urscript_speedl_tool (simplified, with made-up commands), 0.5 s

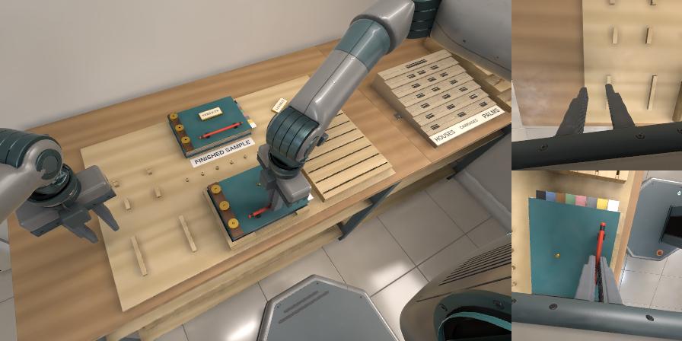R 82 612 296, 0 100 0, 47 0 -88, 7. L -283 574 206, 0 100 0, 80 0 60, 33. Base. Camera 695, 5 84 53, 100 -6 0

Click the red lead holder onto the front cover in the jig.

right: speedl(in_tool([0.001, 0.000, 0.027, 0.00, 0.00, 0.00]), a=5)
right: rq_move(255)
left: speedl(in_tool([0.000, 0.000, 0.000, 0.00, 0.00, 0.00]), a=5)
left: rq_move(190)
set_base([0.000, 0.000, 0.000])
